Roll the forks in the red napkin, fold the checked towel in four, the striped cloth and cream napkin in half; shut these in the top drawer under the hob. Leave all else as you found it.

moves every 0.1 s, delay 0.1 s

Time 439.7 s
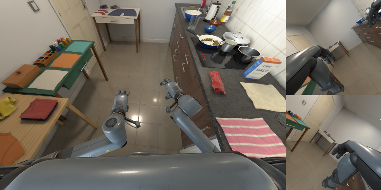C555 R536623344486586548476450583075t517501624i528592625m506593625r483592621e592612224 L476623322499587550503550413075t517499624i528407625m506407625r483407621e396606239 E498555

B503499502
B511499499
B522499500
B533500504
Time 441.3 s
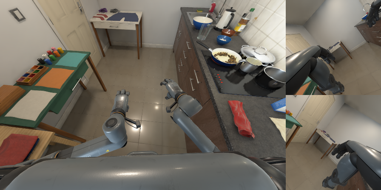C555 R536623344486587548476450583075t517501624i528592625m506593625r483592621e592612221 L476623322499587550503550413075t517499624i528407625m506407625r483407621e396606235 E498555

B535501498
B526501498
B516501498
hold
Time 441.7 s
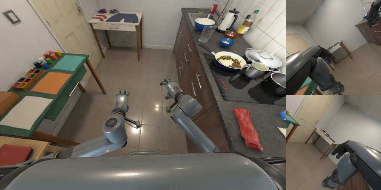C555 R536624343486587548476450583075t517501624i528592625m506593625r483592621e592612223 L476623322499587550503550413075t517499624i528407625m506407625r483407621e396606236 E498555

B501501495
B500501491
B501501485
B501501480
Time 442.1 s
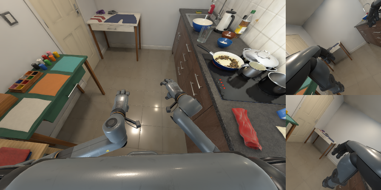C555 R536623344486586548476450583075t517501624i528592625m506593625r483592621e592612226 L476623322499586550503550414075t517499624i528407625m506407625r483407621e396606238 E498555

B502501474
R501500500 B503501469
B504501463
L501500500 B504501458
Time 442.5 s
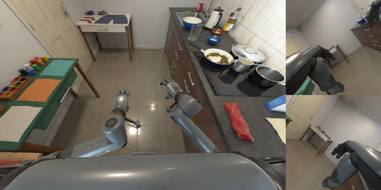C555 R536623344486586548476450583075t517501624i528592625m506593625r483592621e592612226 L476623322499587550503550413075t517499624i528407625m506407625r483407621e396606237 E498555

B504501453
B504501449
B505501444
R501500499 B505501439
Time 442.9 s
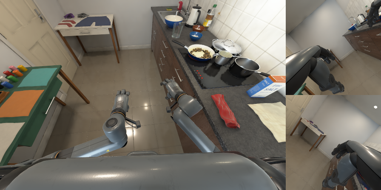C555 R536623344486587548476450583075t517501624i528592625m506593625r483592621e592612226 L476623322499587550503550413075t517499624i528407625m506407625r483407621e396606236 E498555

R501500499500501500500 B505501435
B506501431
B507501428
L501500500500501500500 B507501423
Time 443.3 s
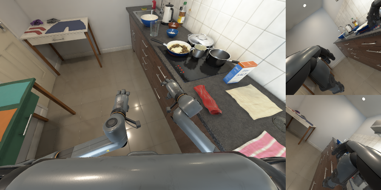C555 R536623344487586548477450583075t517501624i528592625m506593625r483592621e591612226 L476623322499587550503550413075t517499624i528407625m506407625r483407621e396606235 E498555

B507501420
B507501417
B507501415
B508501413
